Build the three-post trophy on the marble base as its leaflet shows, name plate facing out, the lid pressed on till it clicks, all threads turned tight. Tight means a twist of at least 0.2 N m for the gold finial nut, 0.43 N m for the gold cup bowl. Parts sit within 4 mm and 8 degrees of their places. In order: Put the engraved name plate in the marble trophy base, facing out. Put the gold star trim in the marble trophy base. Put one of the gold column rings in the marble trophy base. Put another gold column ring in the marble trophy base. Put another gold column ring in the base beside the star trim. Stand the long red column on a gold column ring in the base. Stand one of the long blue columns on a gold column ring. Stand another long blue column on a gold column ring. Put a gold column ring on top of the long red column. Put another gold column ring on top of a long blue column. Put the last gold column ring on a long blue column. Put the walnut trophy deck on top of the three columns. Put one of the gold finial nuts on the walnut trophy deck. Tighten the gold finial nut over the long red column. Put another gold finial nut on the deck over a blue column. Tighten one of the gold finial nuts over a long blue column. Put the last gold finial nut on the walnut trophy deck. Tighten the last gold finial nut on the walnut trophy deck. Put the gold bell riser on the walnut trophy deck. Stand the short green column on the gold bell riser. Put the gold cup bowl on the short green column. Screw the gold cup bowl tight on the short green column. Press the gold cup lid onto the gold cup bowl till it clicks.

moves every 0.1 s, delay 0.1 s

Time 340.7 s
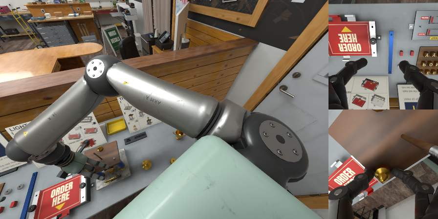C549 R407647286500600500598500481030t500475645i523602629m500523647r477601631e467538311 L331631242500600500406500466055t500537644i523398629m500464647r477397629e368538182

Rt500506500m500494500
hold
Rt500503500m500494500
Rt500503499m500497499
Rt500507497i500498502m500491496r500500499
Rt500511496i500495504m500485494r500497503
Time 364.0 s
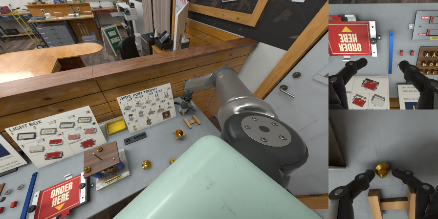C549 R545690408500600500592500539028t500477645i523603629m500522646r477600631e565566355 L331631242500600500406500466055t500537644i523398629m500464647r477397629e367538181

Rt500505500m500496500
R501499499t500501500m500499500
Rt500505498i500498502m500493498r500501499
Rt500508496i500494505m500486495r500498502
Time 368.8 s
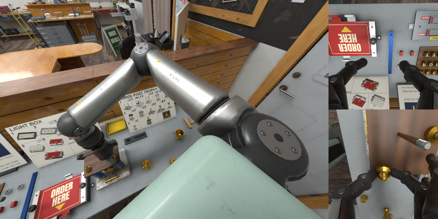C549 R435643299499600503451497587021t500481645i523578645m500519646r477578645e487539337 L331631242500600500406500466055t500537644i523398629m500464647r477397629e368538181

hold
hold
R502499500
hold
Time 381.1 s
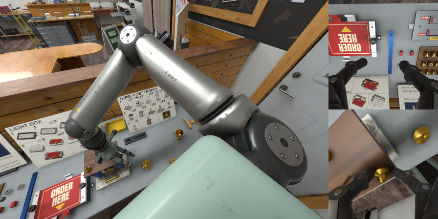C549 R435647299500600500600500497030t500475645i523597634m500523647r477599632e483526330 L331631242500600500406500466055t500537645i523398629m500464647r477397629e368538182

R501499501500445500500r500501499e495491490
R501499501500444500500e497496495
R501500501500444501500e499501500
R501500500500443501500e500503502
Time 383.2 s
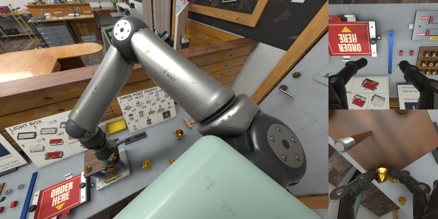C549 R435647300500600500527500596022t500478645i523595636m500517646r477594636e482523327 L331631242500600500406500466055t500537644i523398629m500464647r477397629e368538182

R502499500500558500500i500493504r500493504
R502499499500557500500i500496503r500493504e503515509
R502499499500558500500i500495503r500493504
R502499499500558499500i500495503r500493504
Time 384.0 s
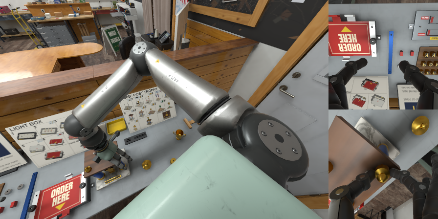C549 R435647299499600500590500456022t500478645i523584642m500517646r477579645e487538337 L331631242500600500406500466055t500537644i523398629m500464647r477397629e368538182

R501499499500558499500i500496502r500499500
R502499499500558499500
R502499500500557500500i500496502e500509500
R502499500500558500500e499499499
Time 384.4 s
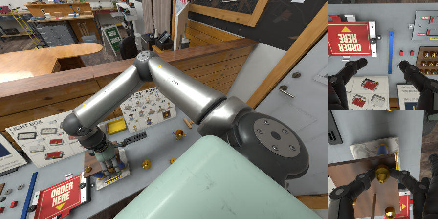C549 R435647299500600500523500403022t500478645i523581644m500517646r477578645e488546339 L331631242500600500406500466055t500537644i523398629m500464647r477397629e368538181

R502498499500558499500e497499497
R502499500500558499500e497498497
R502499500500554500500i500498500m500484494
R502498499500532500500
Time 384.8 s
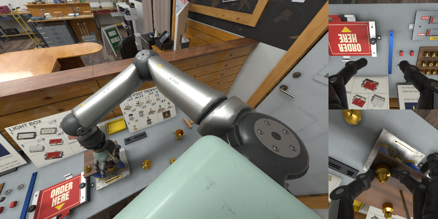C549 R435646299500600500433500425022t500478645i523579645m500518646r477578645e488546339 L331630242500600500406500466055t500537645i523398629m500464647r477397629e368538181

R502498499500512500500
hold
hold
R502499499500495500500t500508498m500488496
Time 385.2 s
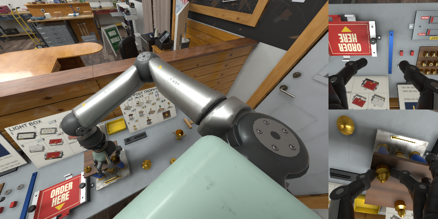C549 R435646299500600500426500433022t500478645i523577645m500518646r477578645e488546339 L331630242500600500406500466055t500537644i523398629m500464647r477397629e368538181

R502499499500487500500t500503499m500496499
R502498499500469500500t500499500m500501500e497490497
R502499499500452501500
R502499500500446501500t500499500m500501500e495485493
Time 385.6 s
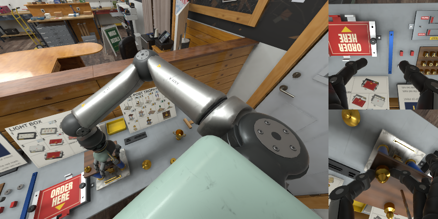C549 R435647299500600500462500407025t500477645i523577645m500519647r477578645e487543338 L331631242500600500406500466055t500537645i523398629m500464647r477397629e368538181

R502500500500444500500t500499500m500501500
R502499500500443500500t500497500i500503499m500503500r500503499
R502499500500443501500e496484493
R502499500500444501500
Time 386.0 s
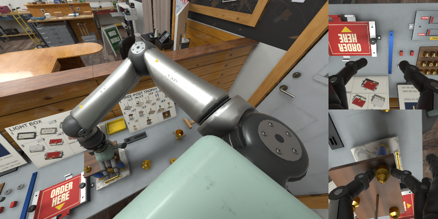C549 R435647299500600500536500407028t500475645i523579644m500521647r477579644e486538336 L331631242500600500406500466055t500537644i523398629m500464647r477397629e368538181

R502499500500444501500t500500499i500509495m500502500r500509495
R502499501500443500500t500501500i500516491r500514492
R502499501500443500500i500516490r500514492e495483489
R502500500500444501500i500514491r500513491
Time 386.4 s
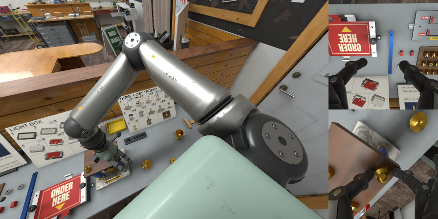C549 R435647299500600500594500467031t500475645i523591638m500523647r477590639e484531333 L331631242500600500406500466055t500537644i523398629m500464647r477397629e368538182

R502499500500444501500i500509493r500509493
R501499501500445500500e494485487
R501499501500444500500r500504496
R501499500500444501500e497493493
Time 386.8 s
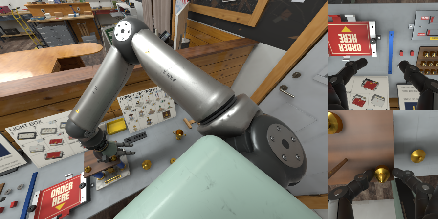C549 R435647299500600500587500550031t500475645i523601630m500523647r477601631e482524327 L331631242500600500406500466055t500537644i523398629m500464647r477397629e368538182

R502499500499444501500i500501499r500502498e499499498
R501500501499444500500r500504496e499502500
R501499501500447500500r500504496e498502499
R501499500500468501500
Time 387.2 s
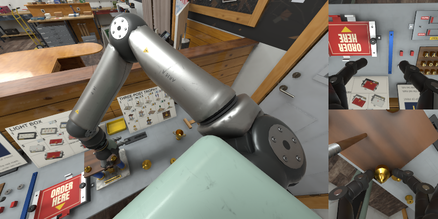C549 R435647300500600500510500599031t500475645i523602629m500523647r477600632e482522325 L331631242500600500406500466055t500537645i523398629m500464647r477397629e368538182

R501499499500489501500r500504496
Rr500504496
hold
Rt500502500m500498500r500503497
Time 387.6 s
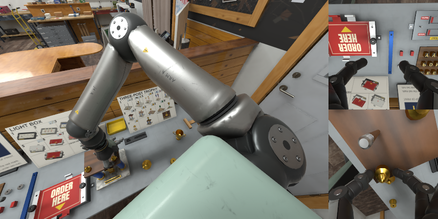C549 R435647299500600500500500600031t500475645i523602629m500523647r477599632e482521325 L331631242500600500406500466055t500537644i523398629m500464647r477397629e368538182

Rt500505500m500494500
Rt500505500
Rt500501500m500494500
Rt500501499m500498499
Rt500505498i500498501m500493497r500503497
Rt500510497i500494505m500487495r500499500
Rt500512496i500494505m500484494r500496503
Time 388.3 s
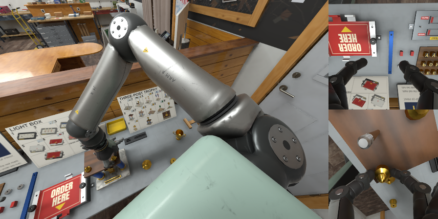C549 R435647299500600500500500600023t500477645i523602630m500518647r477599633e482521325 L331631242500600500406500466055t500537645i523398629m500464647r477397629e368538182

R502499500500504500500i500494505r500495504
R502499500500525500500i500494505r500496503
R502499500500546500500i500493505
R503499500500556500500i500493504r500498501
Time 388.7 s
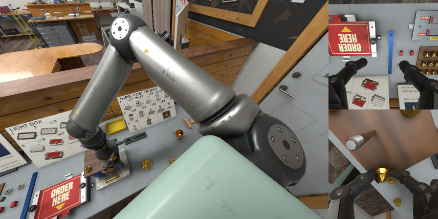C549 R435647300500600500517500599021t500478645i523595635m500517646r477591638e482523327 L331631242500600500406500466055t500537644i523398629m500464647r477397629e368538182

R503499499500558499500i500493504
R502499499500558499500i500493504
R502499499500557500500i500493504r500502499
R502499499500559500500i500493504e503514507
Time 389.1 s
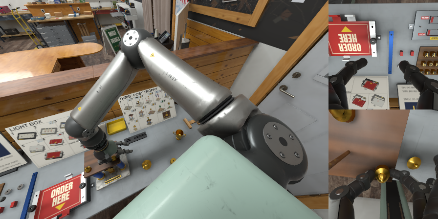C549 R435647299500600500591500541021t500478645i523586641m500517646r477585642e485533334 L331631242500600500406500466055t500537644i523398629m500464647r477397629e368538181

R502499499500558499500
R502498499500558499500i500495502
R502499499500558500500
R502499499500557500500
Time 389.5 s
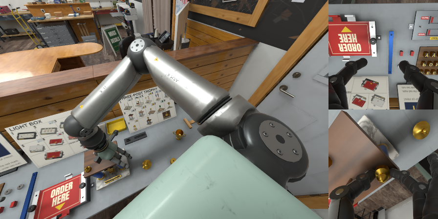C549 R435647299500600500590500456021t500478645i523579645m500517646r477588641e487539337 L331631242500600500406500466055t500537645i523398629m500464647r477397629e368538181

R502498499500557499500e500513502
R501499499500558499500
R501499499500557500500
R502498499500557500500e499504499
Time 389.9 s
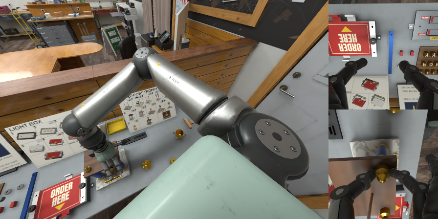C549 R435647299500600500523500403021t500478645i523577645m500517646r477588640e488546339 L331630242500600500406500466055t500537645i523398629m500464647r477397629e368538181

R502498500500558499500e497500497
R501499500500558499500e496497496
R501499500500553500500
R502498500500533500500
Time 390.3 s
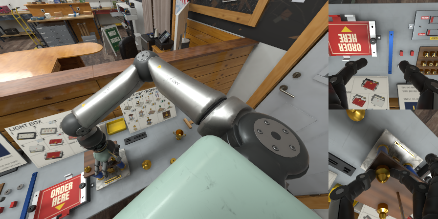C549 R435647299500600500449500414021t500479645i523577645m500517646r477588640e488545338 L331630242500600500406500466055t500537644i523398629m500464647r477397629e368538181

R502498500500512500500
hold
hold
hold
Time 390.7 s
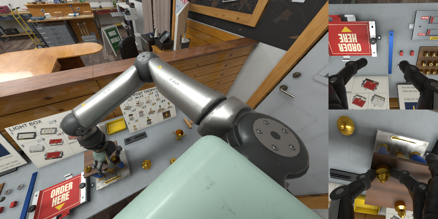C549 R435647299500600500426500433021t500479645i523577645m500517646r477588640e488546339 L331630242500600500406500466055t500537644i523398629m500464647r477397629e368538181

hold
hold
R503498499
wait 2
R503498500500495500500t500508498m500488496e499495499
R503498500500487500500t500503499m500496499
R502498499500469500500t500499500m500499500
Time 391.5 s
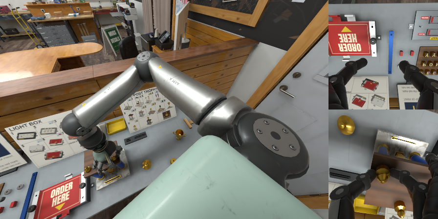C549 R435647299500600500428500431021t500479645i523577645m500518647r477588640e488546339 L331631242500600500406500466055t500537644i523398629m500464647r477397629e368538181

R503498499500452501500m500500499
R503498499500445501500t500499500m500500499e496484494
R502499500500443500500t500499500m500501500
R501499500500443500500t500497500m500503500
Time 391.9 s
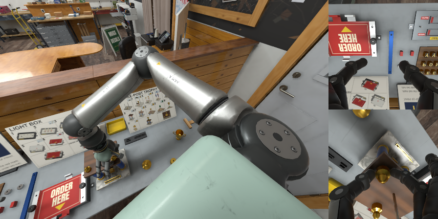C549 R435646299500600500482500402024t500477645i523577645m500519647r477588640e487541338 L331630242500600500406500466055t500537645i523398629m500464647r477397629e368538181

R501500500500444501500e496485493
R502500500500443501500
R503499500500444500500i500507497m500502500r500504497
R503499501500444500500t500501500i500516491r500509493e496484491
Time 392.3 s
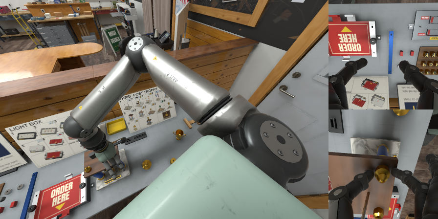C549 R435647299500600500564500423030t500475645i523577645m500522647r477588640e485534334 L331631242500600500406500466055t500537644i523398629m500464647r477397629e368538182

R502499501500443501500i500517491
R502499500500443501500t500501500i500515490r500507495
R501499500500444500500i500510493e494484487
R501499501500443500500r500504497
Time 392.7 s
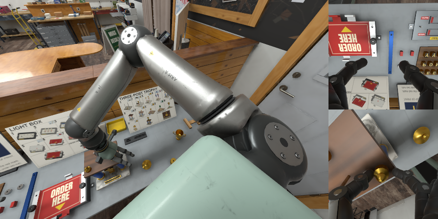C549 R436647299500600500600500509031t500475645i523596635m500523647r477594637e483525329 L331631242500600500406500466055t500537644i523398629m500464647r477397629e368538182

R501499501500443500500r500505496
R502499500499444501500i500501499r500505496e497494493
R502499501499444501500r500504496e499499498
R501499501500443501500i500502498r500503497e499502500
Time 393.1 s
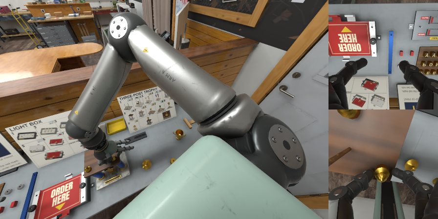C549 R436647299500600500558500581030t500475645i523600632m500523647r477599632e482521326 L331631242500600500406500466055t500537644i523398629m500464647r477397629e368538182

R501499500500447500500r500503497e498502499
R501499500500468500500i500504496
R501499500500489500500
hold
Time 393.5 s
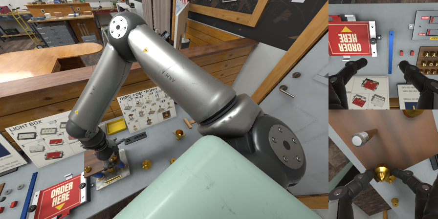C549 R435647299500600500500500600030t500475645i523599632m500523647r477599632e481521325 L331631242500600500406500466055t500537644i523398629m500464647r477397629e368538181

Ri500502498
hold
hold
R502500500
R501501500i500503498
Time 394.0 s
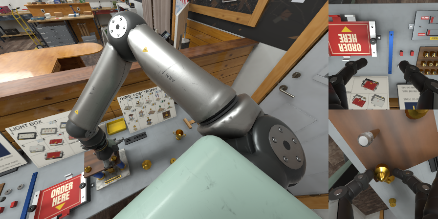C549 R435647300500600500500500600030t500475645i523598633m500523647r477599632e481521325 L331631242500600500406500466055t500537644i523398629m500464647r477397629e368538182

R501500500
Ri500504496
Ri500503497
hold
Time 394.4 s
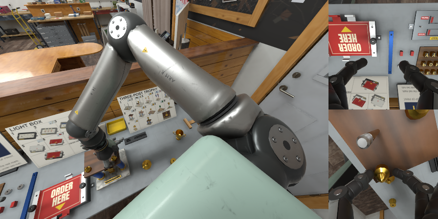C549 R435647300500600500500500600030t500475645i523601631m500523647r477599632e481521325 L331631242500600500406500466055t500537645i523398629m500464647r477397629e368538182

Rt500504500m500496500
Rt500505500m500495500
Rt500502500m500495500
Rt500499500m500495500
Rt500502499m500498499
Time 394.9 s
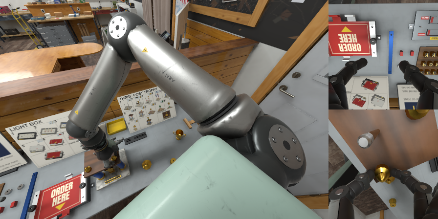C549 R435647300500600500500500600025t500477645i523602629m500519647r477599632e481521325 L331631242500600500406500466055t500537644i523398629m500464647r477397629e368538182

Rt500507498i500498502m500493497r500502498
Rt500511497i500494505m500488495r500499501
Rt500513496m500485494r500496504
R502499500500512501500i500494505r500494505
R502499500500533501500i500494505r500494505
